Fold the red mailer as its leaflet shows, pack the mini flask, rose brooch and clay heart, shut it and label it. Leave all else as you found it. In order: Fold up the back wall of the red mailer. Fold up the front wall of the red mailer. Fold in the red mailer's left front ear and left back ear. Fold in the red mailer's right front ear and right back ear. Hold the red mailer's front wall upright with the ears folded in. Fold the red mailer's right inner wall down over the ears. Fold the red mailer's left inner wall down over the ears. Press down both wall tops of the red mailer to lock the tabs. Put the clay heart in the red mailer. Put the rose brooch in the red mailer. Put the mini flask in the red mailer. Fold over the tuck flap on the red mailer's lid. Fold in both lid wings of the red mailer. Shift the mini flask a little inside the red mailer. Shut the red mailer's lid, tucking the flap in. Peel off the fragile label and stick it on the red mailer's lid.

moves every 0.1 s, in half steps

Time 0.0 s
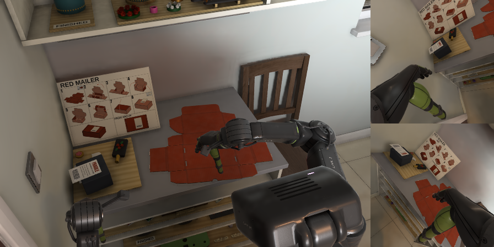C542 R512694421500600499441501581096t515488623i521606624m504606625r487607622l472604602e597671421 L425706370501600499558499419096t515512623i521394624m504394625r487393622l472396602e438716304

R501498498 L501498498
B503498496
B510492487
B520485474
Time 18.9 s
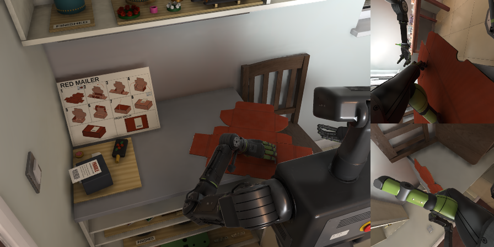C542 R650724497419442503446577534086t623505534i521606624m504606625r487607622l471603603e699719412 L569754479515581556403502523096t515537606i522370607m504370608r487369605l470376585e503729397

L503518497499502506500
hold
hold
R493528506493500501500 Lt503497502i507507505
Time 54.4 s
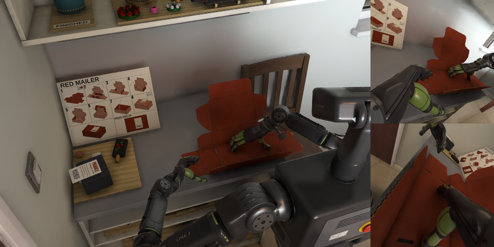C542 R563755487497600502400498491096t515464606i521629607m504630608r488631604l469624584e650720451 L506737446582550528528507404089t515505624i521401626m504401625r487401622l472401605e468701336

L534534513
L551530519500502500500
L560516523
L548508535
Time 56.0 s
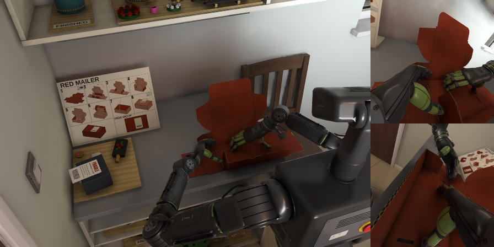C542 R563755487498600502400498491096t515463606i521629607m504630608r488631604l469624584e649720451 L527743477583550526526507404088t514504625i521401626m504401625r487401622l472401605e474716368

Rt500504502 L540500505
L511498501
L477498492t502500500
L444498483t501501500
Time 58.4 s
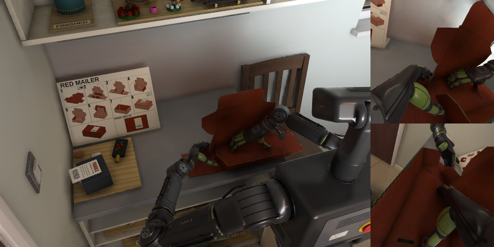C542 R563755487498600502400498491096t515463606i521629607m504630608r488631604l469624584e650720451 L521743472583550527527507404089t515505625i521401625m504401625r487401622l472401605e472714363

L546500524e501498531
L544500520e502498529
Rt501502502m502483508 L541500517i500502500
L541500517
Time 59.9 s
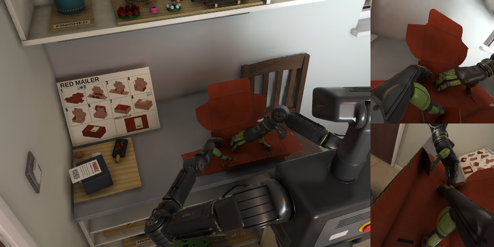C542 R563755487498600502400498490096t515463606i521629607m504630608r488631604l469624584e650720451 L535743478583550526526507404088t516505624i521401625m504401625r487401622l472401605e475716372

hold
hold
hold
Rm502485509 L480496495
L459494490m500499499
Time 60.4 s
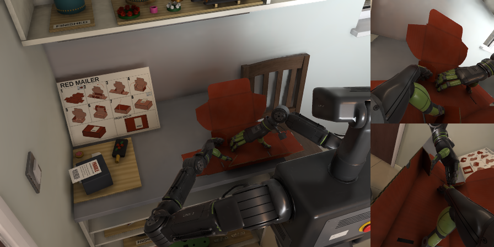C542 R563755487498600502400498490096t515463606i521629607m504630608r488631604l469624584e650720451 L534743478583550526526507404088t516505624i521401625m504402626r487401622l472401605e474715371

L449492487t499501500
Rm502484508 L448490485497500501500t499501501
L449474481491496509500
L456462475486494516500t500499500
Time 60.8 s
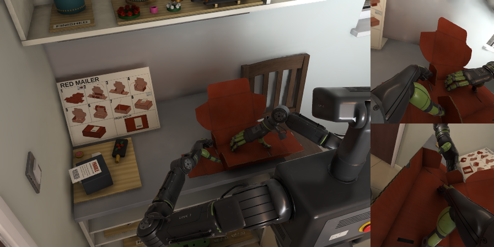C542 R563755487497600502400498490096t515463606i521629607m504630608r488631604l469624584e650720451 L522740474581553526527505404090t515506624i521401625m504401625r487401622l472401605e469709366

L465456475485492517500
L474460479485494517500t500499500
L487476490491496511500
hold
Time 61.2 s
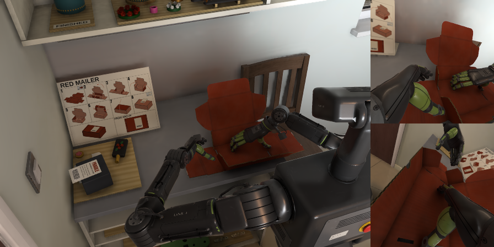C542 R563755487498600502400498490096t515463606i521629607m504630608r488631604l469624584e650720451 L515733469573564524532499405089t515505624i521401625m504401625r487401622l472401605e464699363

Rm503485508 L501498503
hold
R511528496 L505496503497500503500t500506499i500494499m500494500r500494500l500495498
R511510494 L524482511484498510500t500515494i500482492m500483494r500482494l500485490
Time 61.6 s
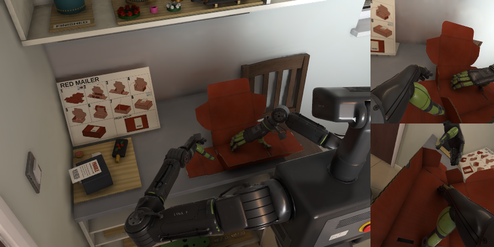C542 R563755487498600502400498490096t515463606i521629607m504630608r488631604l469624584e650720451 L515733470572565523532499405091t515506624i521400625m504400625r487400622l472400605e464699363

R511488494 L538464522469494519500t500522490i500475485m500476488r500474486l498477481
R514464498498500490500m502486506 L545454527462490524500t500525484i500476483m500476485
R516442499500506496500t500499499m500492503 L547450526461488526500t497518487i500484488l498489489
R522422499500514504500m498507497 L547452522461490526500t500509492m500492493r500492494e531472620
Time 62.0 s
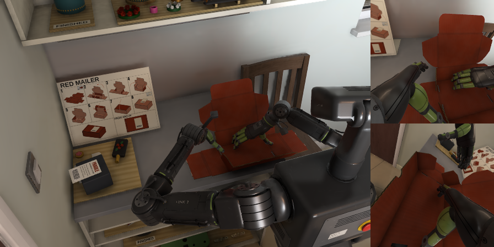C542 R566748487501600501400501492096t515465607i521629607m507616615r488631604l469624584e651717453 L524725475559580508539480410096t514533610i521373609m504373611r487375609l471379589e467698383

R536416499499520511500m498513494 L542456519465492524500t501503496m500497497l499496496
R542416500500524513500m498512493 L526472510478496514500l499496496
R540420499500524515500m499507495 Ll499497496
R534432498500522513500
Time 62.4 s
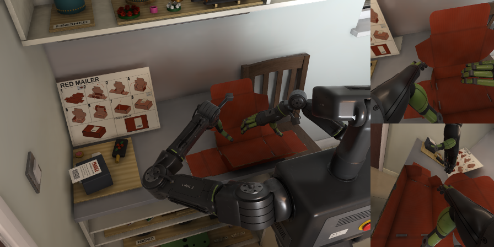C542 R574729488491600502401491509096t515464607i521629607m504629609r488631604l469624584e661715453 L529719477550587496545470416096t515536606i521370607m504370608r487369605l470376585e473693398

R525448498500516509500
R514470498500508504500
hold
hold
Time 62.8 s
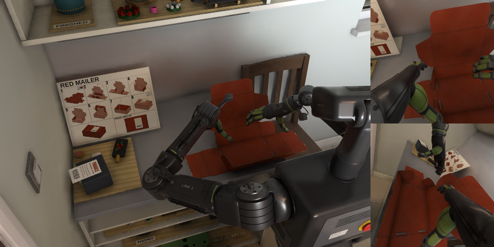C542 R577722487487599503402487517096t515464607i521629607m504630608r488631604l469624584e665714452 L529719477550587496545470416096t516536606i521370607m504370608r487369605l470377586e473693398

hold
L501498498
hold
L502498496
R502498501 L500496496
hold
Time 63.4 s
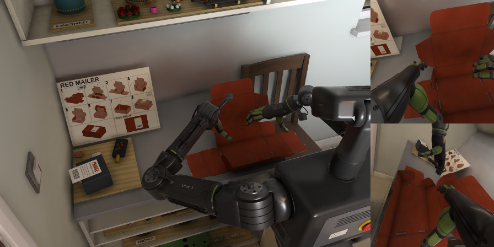C542 R577723488487599503402487517096t515464607i521629607m504630608r488631604l469624584e664713452 L529719477550587496545470416096t516536606i521370607m504370608r487369605l470377586e472693398

hold
hold
R521498498489512510500t500507507i500488510m500489510r500488510l502489511
R538498498478524519500t500512509m500488510
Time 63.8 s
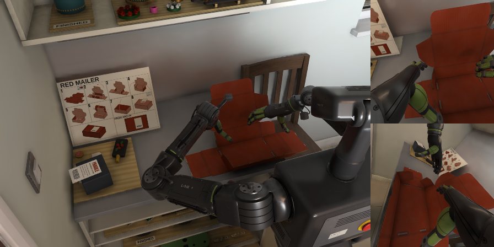C542 R579723488482598498404483524096t515467610i521624612m504625613r488625609l471618591e666714451 L529719477550586496545470416096t516536606i521370607m504370608r487369605l470377586e472693398

R547500498475530521500t500511508i500489509m500488509r500488509l502488511
R550500497472532522500t500508506i500488508m500488508r500488508l500489508
R550500497471530524500t500505503i500488507m500489507r500488507l500485509
R547500498472530522500t500504502i500488507m500489506r500488506
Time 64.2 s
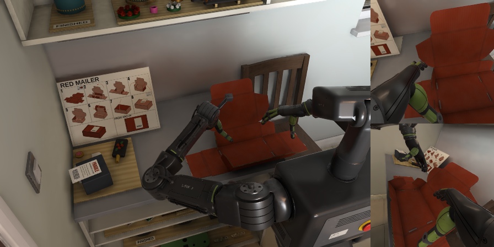C542 R588723487465593485415475546096t515477617i521611621m504612622r488612619l472602604e677719441 L529719477550586496545470416096t516536606i521370607m504370608r487369605l470377586e472693398

R547500498472530522500t500504502i500488504m500488503r500488503l500490505
R546500497472530522500t500505503i500489502m500489501r500489501l500490503
R548504496471532524500t500507504i500492501m500487500r500488500l500495502
R547506493471530524500t500507504i500487500m500487500r500488500l500495501
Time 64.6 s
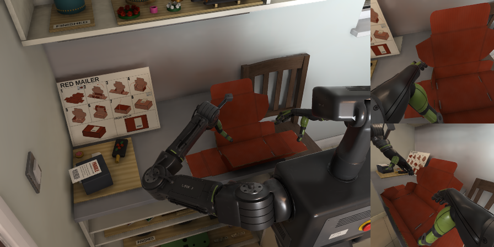C542 R600723486442578477437475573096t515485621i521597625m504595625r488595622l472589609e687722429 L529719477550586496545470416096t516536606i521370607m504370608r487369605l470377586e472693398

R545514488472530522500t500511503i500487500m500487500r500488500
R547524484470530522500t500511502m500495500r500495500e524522425
R546536477472530522500t500509501m500495500r500495500
R544544472472530522500t500514500
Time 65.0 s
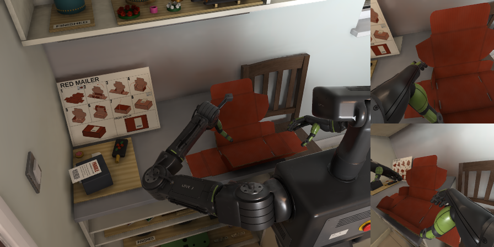C542 R609729482424561477460484590073t515497624i521585625m504586625r488586622l472586609e692726412 L529719477550586496545470416096t516536606i521370607m504370608r487369605l470377586e472693398

R539544472473526521500t500508501i500499500m499500500
R533538476479522517500t500511501i500495500m500497500
R520524485487514509500t500505500i500500501m500499500
Rt500509500i500496500m500498500
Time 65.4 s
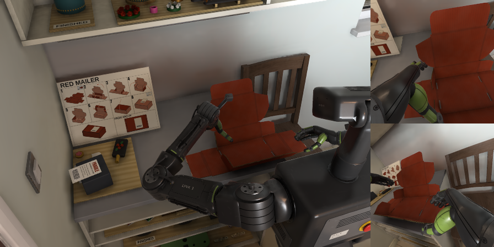C542 R615735478416550481474493596060t515508625i521582625m504584625r488585622l472586609e693729397 L529719477550587496545470416096t516536606i521370607m504370608r487369605l470377586e472693398

Rt501519498i500492499m500495499
Rt499500500i500502500m500501501
Rt499495500i500505500m500502501
hold
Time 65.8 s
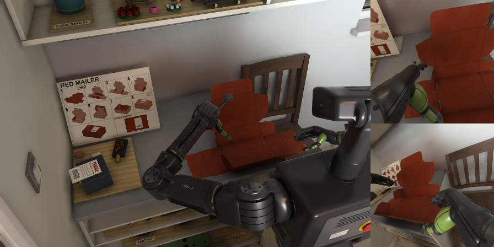C542 R615735479416550481474493596057t515512625i521583625m504584626r488585622l472586609e693729397 L529719477550587496545470416096t516536606i521370607m504370608r487369605l470377586e472693398

Rm500501500
Lt505494508
Lt507485513
Lt507482513
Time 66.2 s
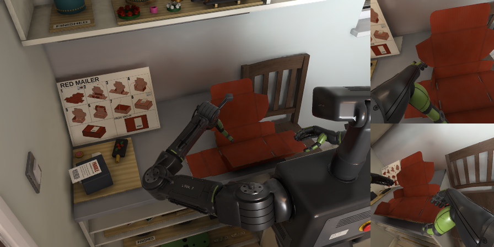C542 R615735479416550481474493596059t514510625i521584625m504584626r488585622l472586609e693729397 L529719477550587496545470416096t521527616i521370607m504370608r487369605l470377586e472693398

Lt504483509
Lt503485506
Lt502487504
Lt501490502
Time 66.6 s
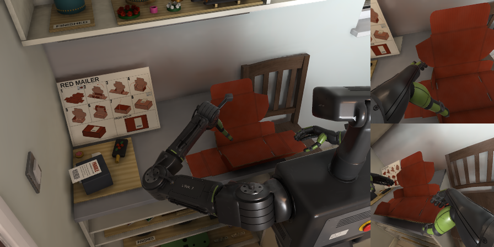C542 R615735479416550481474493596059t514510625i521584625m504584626r488585622l472586609e693729397 L529719477550587496545470416096t525509624i521370607m504370608r487369605l470377585e472693398

hold
Lt500498500
Lt502500500
Lt503501500
hold
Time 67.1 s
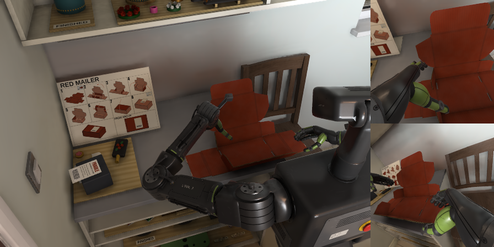C542 R615735479416550481474493596059t514510625i521584625m504584626r488585622l472586609e693729397 L529719477550587496545470416096t527506624i521370607m504370608r487369605l470376585e472693398

Lt500501500
R500506491 L511508501t498500500
R499524478502498501500 L532526506502498501500
R492528474502496501500 L538536504502496501500
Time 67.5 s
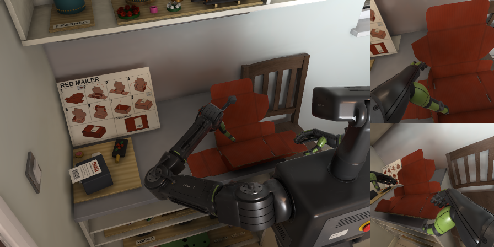C542 R615739476416550480473493596059t514510625i521584625m504584626r488585622l472586609e692730395 L533723478550587497546471416096t525506624i521370607m504370608r487369605l470376585e474695399

R476516480 L527534495
R465506484 L512532488
R462500487 L505528485t501500500
R461498489 L503526484
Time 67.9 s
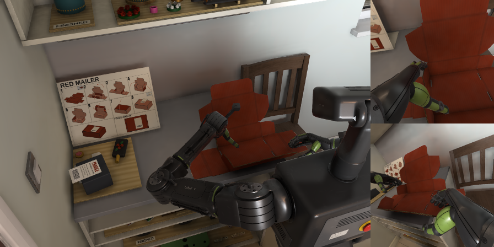C542 R607741473416550480472493596059t514510625i521584625m504584626r488585622l472586609e690732393 L536730475550587498547471416096t526506624i521370607m504369608r487369605l470376585e475699398

R463498490 L504524482
R464498488 L505518480
R464498488 L507514475t499500500
R463498490 L511512472i498504503
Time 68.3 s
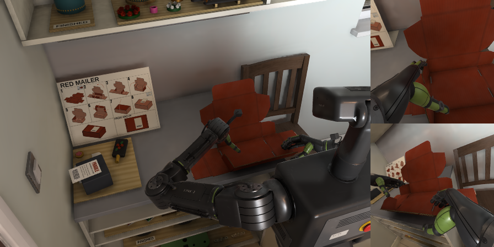C542 R599741470416550479472493596059t514510625i521584625m504584626r488585622l472586609e686734394 L537732471549587500547473416096t526506624i524366604m504369607r487369605l470376585e474701395

R463498490 L511514472i497506504
R472498494 L509518471m499500500
L509520471
R498500499 L508520477t500501500i496505504m501501501
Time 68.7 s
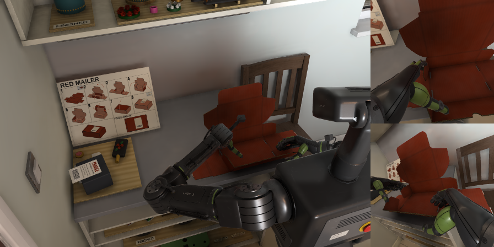C542 R594740469416550480472492596059t514510625i521584625m504584626r488585622l472586609e683736395 L539734466548587502547475415096t525507624i525365603m503369607r487369605l470376585e473702392

R500500500 Lm501501501
hold
Lt499500500
Lt499499500
hold
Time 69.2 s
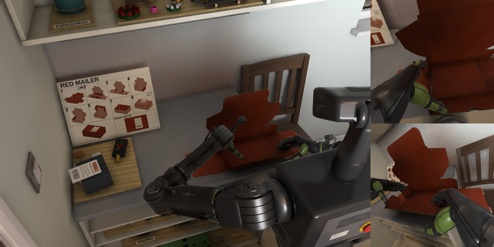C542 R594740469416550480472492596059t514510625i521584625m504584626r488585622l472586609e683736395 L540734465549587501547475416096t524507624i525366604m503369608r487369605l470376585e473703392

Lt500499500i496503502
R498500504 Lt501500500
hold
Lt501501500
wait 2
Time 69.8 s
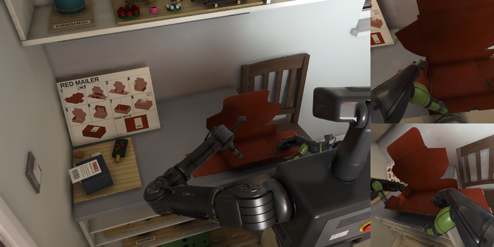C542 R594741469416550479472492596059t514510625i521584625m504584626r488585622l472586609e683736395 L540734465549587501547475416096t525507624i525366604m503369608r487369605l470376585e473703392

R497500512 Lt499499500
R494500523
R492498527500502500500
R492498527 Lt501500500
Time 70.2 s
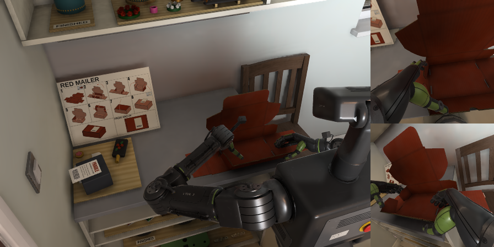C542 R593741474416550480473493596060t514510625i521584625m504584626r488585622l472586609e681737399 L540734465549587501547474416096t524506624i525366604m503369608r487369605l470376585e473703392

R492498527 Lm500501500
R494500528500502500500 Li496502502
R494498528t501500500 L499516497499500502500t500501500i496504503
R493498525 L500522496506502505500
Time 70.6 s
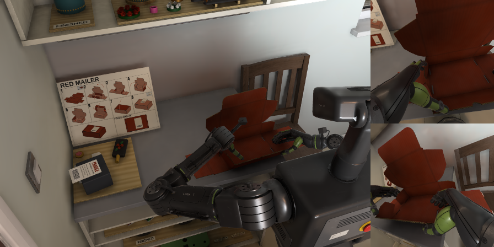C542 R592741480416550481474493596060t514509625i521584625m504584626r488585622l472586609e679738404 L540735466547588502547477415096t526507624i525365603m503370608r487369605l470376585e473703391

R496498514 L501522494510502507500i496505504m501500500e495506487
L502522492510502507500t499499500
R500498500 L501522494510500507500
L501520494510500507500t503502499
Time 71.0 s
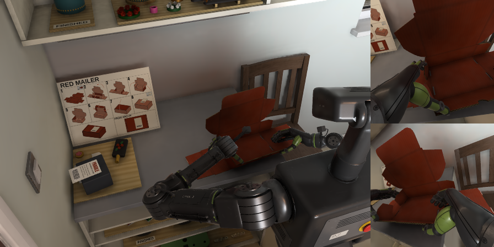C542 R591741481416550481474493596061t515509625i521584625m504584626r488585622l472586609e678738405 L539738465542590513547490412096t527509623i524365603m504370608r487369605l470376585e473705388

L501516494505502504500
Rt501502500 Li499505504
L501508498498500499500t500499501
Lm500501501
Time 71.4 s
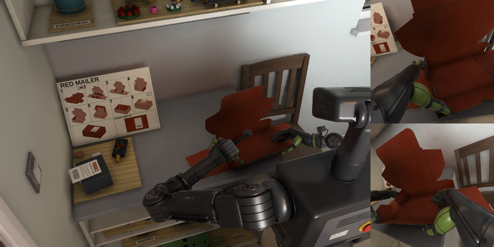C542 R591741481416550481474492596060t514509624i521584625m504584626r488585622l472586609e678738405 L539739465540590516547495412096t531511622i523365603m504369608r487369605l470376585e473706387

Lt500498501m500500501
hold
R497498507t502502500
R493498515
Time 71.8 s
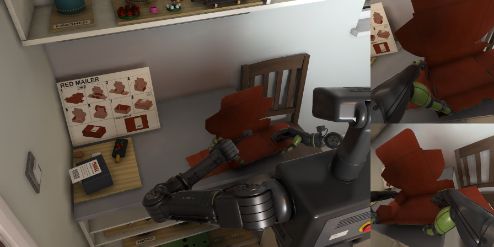C542 R591740482416550481474492596060t514509624i521584625m504584626r488585622l472586609e678738406 L539739465540590516547495412096t532510623i524365603m504369608r487369605l470376585e473706387

R492498518
R492500516 Lt503500500
R492498516 Lt504501499
R492498516 Lt504503499
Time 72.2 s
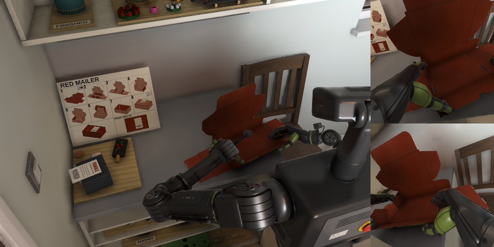C542 R589741486416550481473493596059t515510624i521584625m504584626r488585622l472586609e676738410 L539740465540590515547494412096t535509623i523369607m503369608r487369605l470376585e473706387

R492498516 Lt500504499
R492498516 Lt496504500
R492498516 Lt490501501i499500500
R493498515
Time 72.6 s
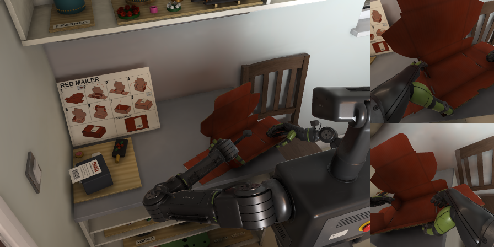C542 R587741490416550480473493596059t515510624i521584625m504584626r488585622l472586609e673738413 L539740465540590515547494412096t534512623i523369607m502369608r487369605l470376585e473706387

hold
L502500496
R501498498t500501500
hold
hold
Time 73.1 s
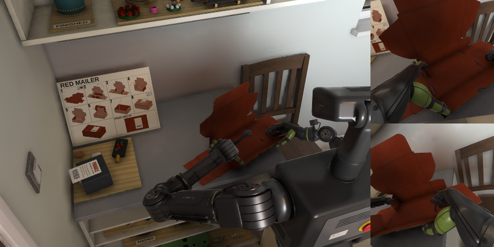C542 R587741491416550481473493596059t515510624i521584625m504584626r488585622l472586609e673738414 L539740465540590515548493412096t529511623i523369606m502369608r487369605l470376585e473706387

hold
hold
R502496496
Rt501501500
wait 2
Lt493493501
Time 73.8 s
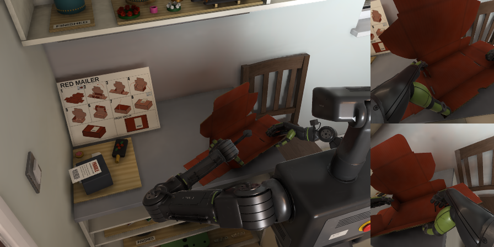C542 R587740491416550481473493596059t515510624i521584625m504584626r488585622l472586609e673738414 L539740465540590515547493412096t529511623i523369606m502369608r487369605l470376585e473706387

Lt493492501
hold
Rt501500500 Lt497496501
Lt499500501i499500500m501500500
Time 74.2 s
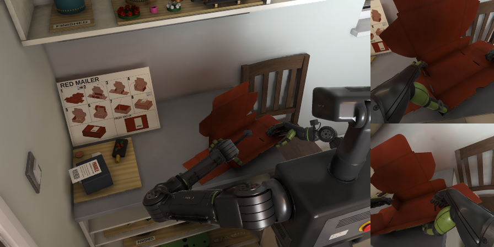C542 R587740491416550481473493596059t515510624i521584625m504584626r488585622l472586609e673738414 L540740465540590515547493412096t526506623i523369606m503369608r487369605l470376585e473706387

Lm501499500
hold
hold
Rt502501500
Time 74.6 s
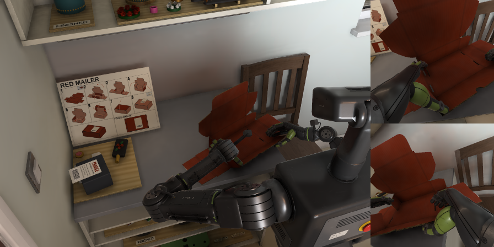C542 R587740491416550481473493596060t515509624i521584625m504584626r488585622l472586609e673738414 L540740465540590515547493412096t526507624i523368606m503368608r487369605l470376585e473706387

hold
hold
Rt500501500i500495500m500495500r500495500l500496500 L499494502493500497500
R499498497t499500500 L498488504484498492500
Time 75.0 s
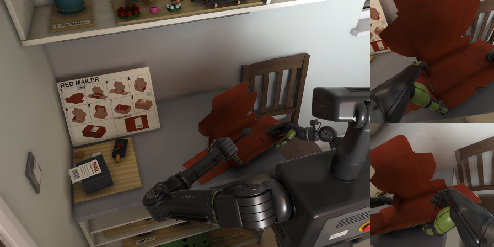C542 R587740491416550481474493596057t515510624i521582625m504582626r488582622l472584610e673738414 L539740465542590511547489413096t525506624i523368606m503368608r487369605l470376585e473705387

R497498492500498500500i500495500m500495500r500495500l500496500 L498484504481498489500t498499500
R494500484500496500500i500495500m500494499r499495500l500496500 L499482502481498489500
R493500481500494500500i500495500m500494499r499495500l500496500 L499482502483498490500
R493500481500494500500i500495500m500495500r500495500l500496500 L501484503484498491500t500499501m501501501
